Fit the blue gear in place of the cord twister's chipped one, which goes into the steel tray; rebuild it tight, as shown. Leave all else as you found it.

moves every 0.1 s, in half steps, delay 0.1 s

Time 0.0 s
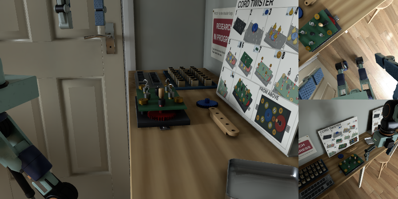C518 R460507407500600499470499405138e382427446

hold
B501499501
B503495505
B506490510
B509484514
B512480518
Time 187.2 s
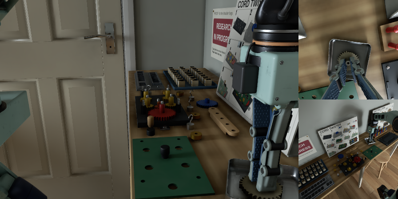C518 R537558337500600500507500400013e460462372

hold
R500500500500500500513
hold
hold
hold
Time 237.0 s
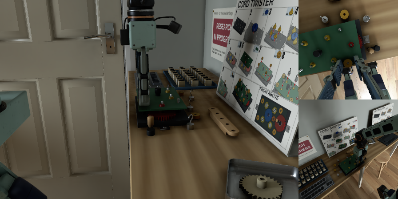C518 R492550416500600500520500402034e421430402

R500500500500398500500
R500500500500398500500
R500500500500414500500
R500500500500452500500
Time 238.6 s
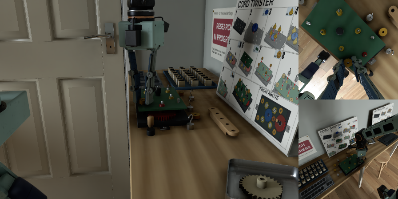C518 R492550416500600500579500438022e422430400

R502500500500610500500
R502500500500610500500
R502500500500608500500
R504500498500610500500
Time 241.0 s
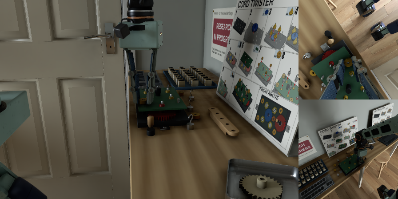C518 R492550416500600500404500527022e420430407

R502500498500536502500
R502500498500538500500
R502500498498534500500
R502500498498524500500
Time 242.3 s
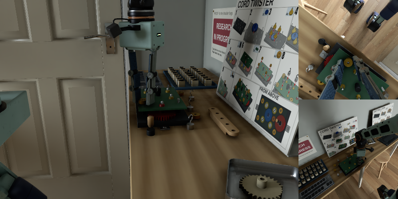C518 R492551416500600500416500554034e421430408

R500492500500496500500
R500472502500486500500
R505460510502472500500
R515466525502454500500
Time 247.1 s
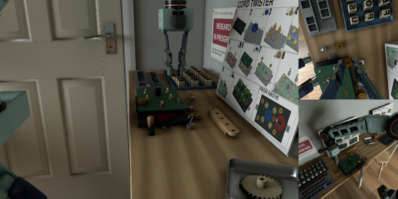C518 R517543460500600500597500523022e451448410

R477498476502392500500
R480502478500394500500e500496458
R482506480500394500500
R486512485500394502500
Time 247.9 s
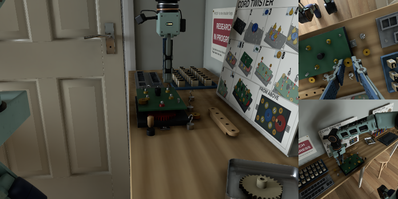C518 R511546453500600500496500600022e452447395

hold
R500500500500500500500
R500502500
R502508500
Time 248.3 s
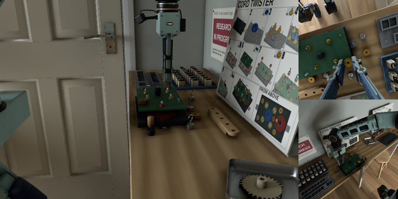C518 R511546453500600500496500600022e451447395

R504516502
R504520502
R502518502500508500500
R502520500500548500500
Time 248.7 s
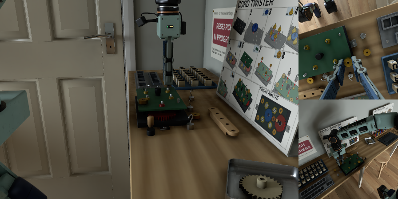C518 R511548453500600500498500600022e453448395

R502520500500592500500
R502518500498610502500
R502518498498616502500
R500518498498616502500
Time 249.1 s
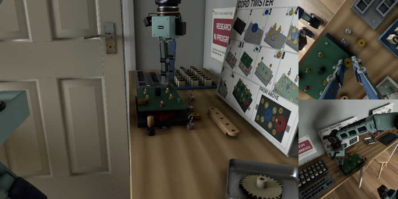C518 R512548454501600500559500581022e450446399

R500518498500616502500
R500504502500616500500
R500502502498614500500
R500502502498612500500
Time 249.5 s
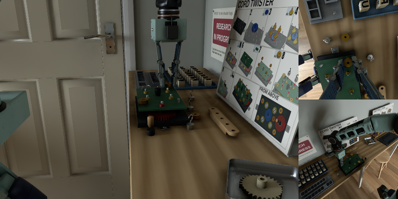C518 R511550453500600500600500506022e447444405

R502502504498616500500
R502502502500614500500
R502502502500614500500
R504502502500616500500
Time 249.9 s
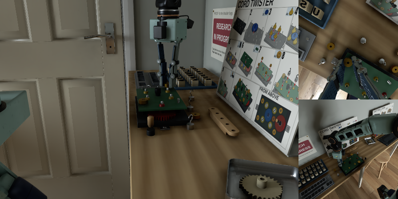C518 R511550453500600500569500428022e444443411

R504502502500616500500
R504502502500616500500
R504502502498616500500
R504502502498614500500
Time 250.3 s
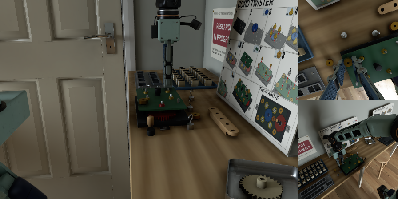C518 R511550454499600500479500402022e441442418

R504500500500616500500
R504500500500616500500
R504500500498614500500
R504500500498614500500
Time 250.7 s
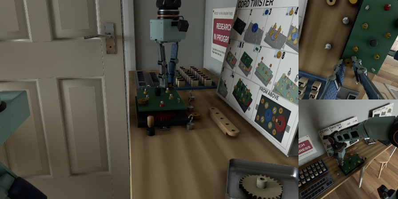C518 R511550454500600500417500444022e439442421

R504500500498614500500e494502517
R504500498500616500500
R504500498500616500500
R504500498500616502500
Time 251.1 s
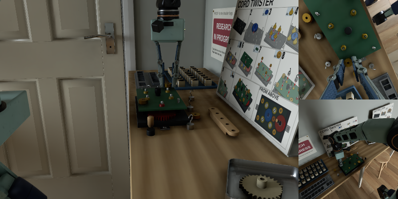C518 R511550454500600501404500528022e437442425

R504500498500606502500
R502500500498566500500
R502500500498522500500
R502500500500504500500
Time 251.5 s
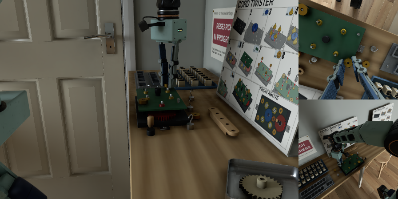C518 R511550454500600500437500578022e435443430

hold
R502500500500500500512
hold
hold
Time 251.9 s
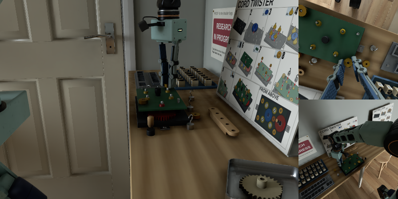C518 R511550454500600500438500579025e435443430

hold
R500500500500492500500
R500500500500452500500
R500500500500410500500
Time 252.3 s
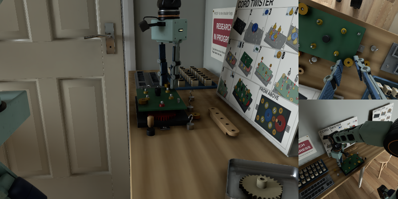C518 R512550454500600500433500574034e435443430

R500500500500392500500
R500500500502390500500
R500498500502388500500
R500498498500388498500
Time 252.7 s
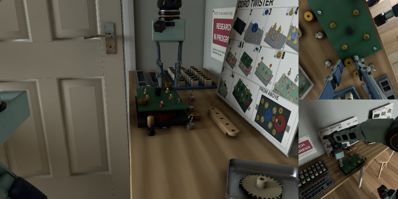C518 R512550453499600500400500493034e438442424

R498500500500388498500
R498500500500388500500
R500500500500388500500
R500500500502388500500
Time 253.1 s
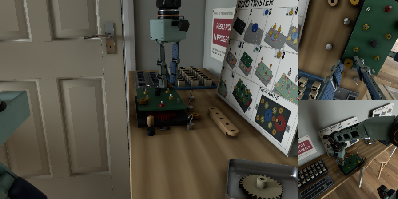C518 R511550453500600500432500426034e439442421

R500500500502390500500
R500500500500388500500
R500500500500390500500
R500500500500392500500
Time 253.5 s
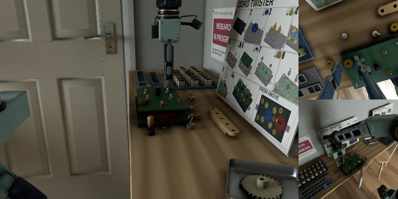C518 R511550454500600500511500401034e442442416

R500500500500392500500
R498500502500390500500
R498500500500386500500
R500500500502388500500
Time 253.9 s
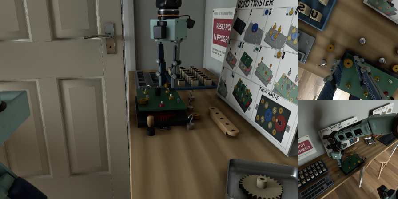C518 R511550454500600499581500441034e444443411

R500500500502390500500
R500500500500390500500
R498500500500388500500
R500500500502390500500
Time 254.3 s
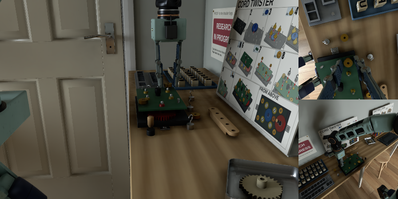C518 R511550454500600500595500532034e448444405

R500500500502390500500
R500500500500388500500
R500500500500388498500
R500500500502398500480e517514468
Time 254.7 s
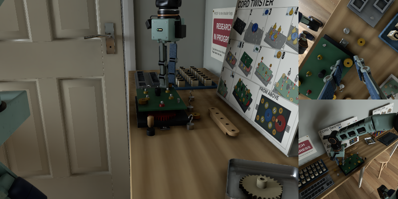C518 R511550454500600500548500587034e450446401

R498500500502436500500
R500502500500478500500
hold
hold
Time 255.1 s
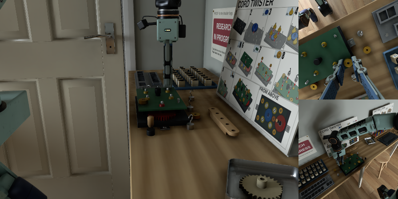C518 R511550453500600500511500599022e452448396

hold
R500500502500508500500
R500500502500548500500
R500500502500590500500
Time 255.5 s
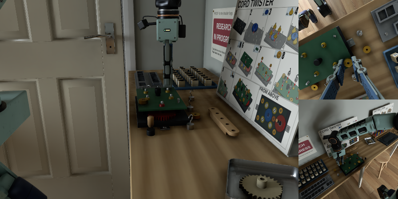C518 R511550453500600500518500598022e452448397

R500500500500608500500
R500500500500610500500
R500500500498610502500
R500500500498612502500
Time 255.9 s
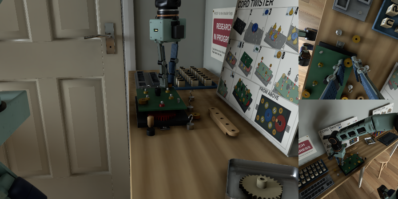C518 R511550453501600500584499555022e449445402

R500500500498612500500
R500500500498612500500
R500500500498610502500
R500500500498608502500
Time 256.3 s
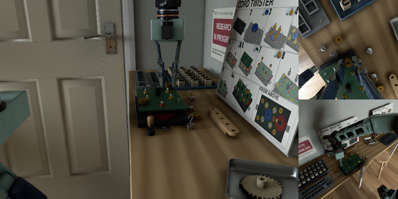C518 R511550453500600500596500474022e446443408

R500500500500612500500
R500500500500612500500
R500500500500612502500
R500500500498612502500
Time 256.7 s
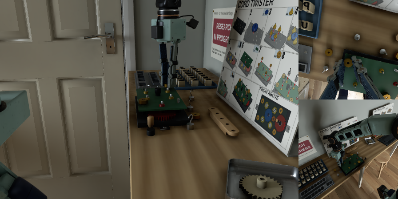C518 R511550453500600500544500410022e443442413

R500500500498610500500
R500500500500610500500
R502500500500610500500
R502500502498610500500
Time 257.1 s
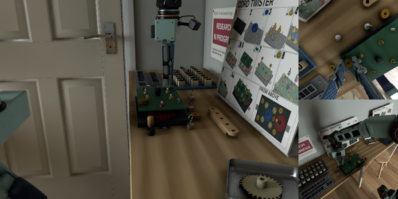C518 R511550453500600500452500412022e440442419

R502500502498610500500
R502500502500610500500
R502500502500610500500
R502500502500612500500e494502517
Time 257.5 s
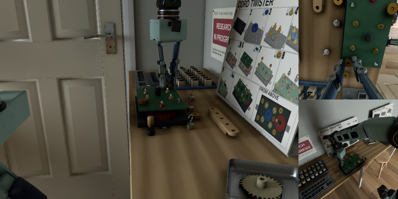C518 R511550453500600500403500477022e438442424

R502498502500612500500
R502498502500612502500
R502498502500610502500
R504498502500602500500
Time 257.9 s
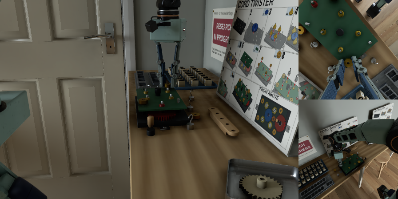C518 R511550453500600500418500557022e436442428

R504498502500566500500
hold
R504498502500502500500
hold
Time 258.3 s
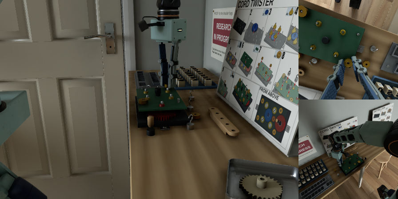C518 R511550453500600500438500579022e435443430

R500500500500500500500
hold
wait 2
R500500500500498500511
hold
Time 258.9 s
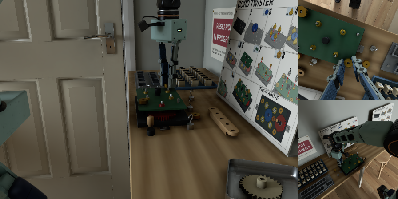C518 R511550453500600500438500579024e435443430

R500500500500500500500
hold
R500500500500496500500
R502500500500462500500
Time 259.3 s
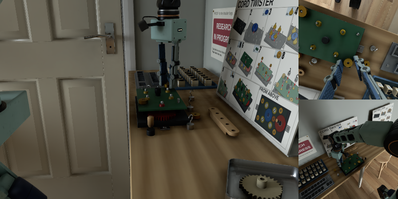C518 R511550454500600500438500578033e435443430

R502500500500418498500
R502500500502396498500
R500498500500390500500
R500500500500390500500
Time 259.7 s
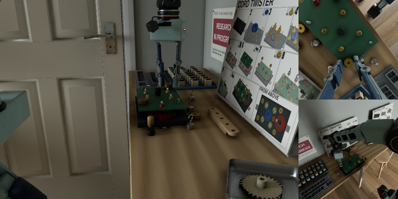C518 R511550453500600500404500528033e436442427

R500500502500386500500
R500500500500388500500
R500498500502388500500
R500500500502392500500
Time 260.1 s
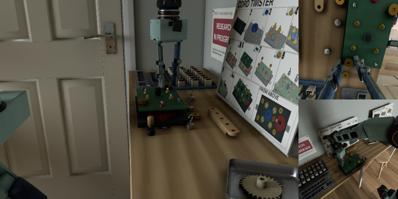C518 R511550454500600500422500438033e439442421

R500500500500390500500
R500500500500390500500
R500500500500388500500
R498500498502388500500
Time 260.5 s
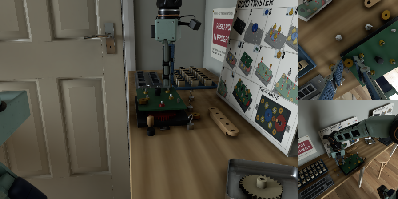C518 R511550454500600500485500401033e441442418

R498500500502390500500
R500500500500390500500
R500502500500388500500
R500500500502390500500
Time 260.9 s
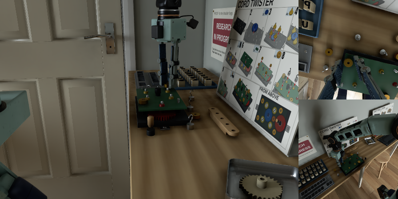C518 R511550454500600499564500423033e443442413

R500500500502388500500
R500500500500390498500
R500500500500390498500
R500500500500388500500
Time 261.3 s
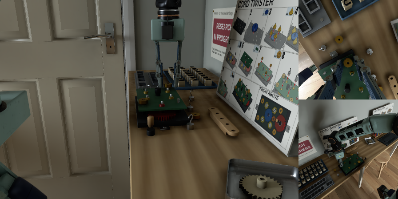C518 R511550454501600500600499507033e446444407

R500502500500388500500
R500502500502390500500
R498500500502388500500
R498500500500390500500
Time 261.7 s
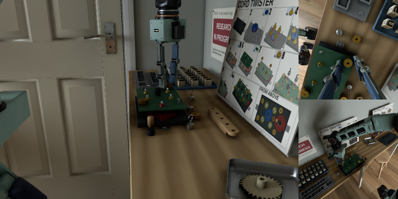C518 R511550453500600500569500573033e449445402

R500500500500392500480
R500500500500426500500
R500500500500472500500
hold
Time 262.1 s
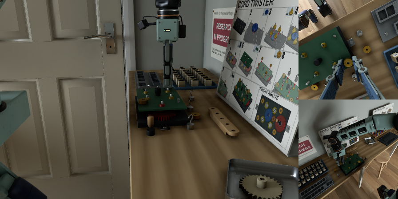C518 R511550453500600500512500599023e452447398

hold
hold
R500500500500504500500
R500500500500538500500e498498502
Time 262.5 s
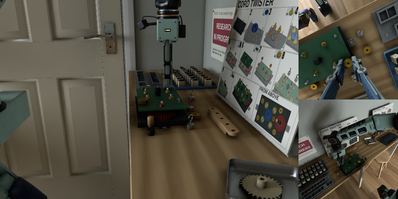C518 R511550453500600500512500599022e452447397

R500500500500584500500
R500500502500606500500
R500500502500610500500
R500500500500612500500
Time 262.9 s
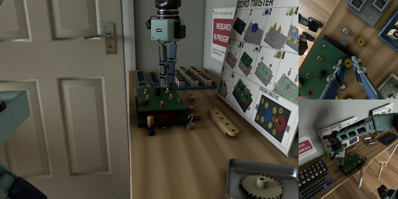C518 R511550453501600500567500574022e450446400

R500500500500612500500
R500500500498610502500
R500500500498610502500
R500500500498610500500
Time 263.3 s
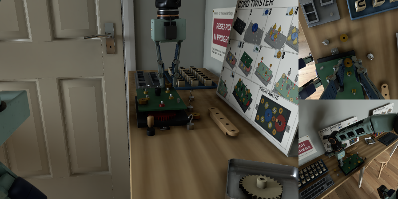C518 R511550454500600500600500499022e447444406

R500500500500612500500
R500500500500612502500
R500500500500610502500
R500500500498608502500
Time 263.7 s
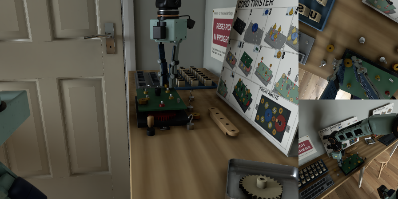C518 R511550453500600500565500424022e444442411

R500500500498612502500
R500500500500614500500
R500500500500610500500
R500500500498612500500
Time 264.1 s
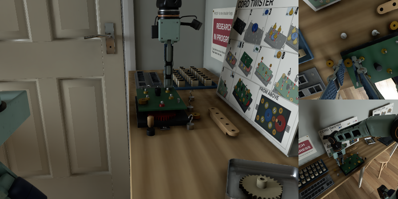C518 R511550453500600500487500401022e441442416

R502500502498612500500
R502500502498612500500
R502500502500612500500
R502500502500612500500
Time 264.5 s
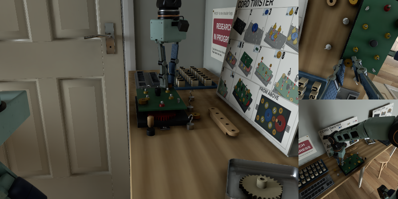C518 R511550453500600500417500444022e439442421

R502500502500610500500
R502500502500612500500
R502500502500612502500
R502500502500612502500
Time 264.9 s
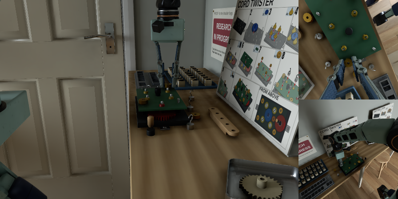C518 R511550453500600501406500535022e436442427

R504500502498608502500
R504500502500572500500
R504500502500526500500
hold
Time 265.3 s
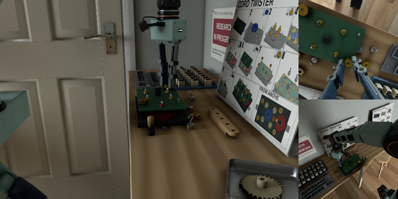C518 R511550453500600500437499578022e435443431

R504500502500500498500
hold
hold
R500500500500500500500
hold
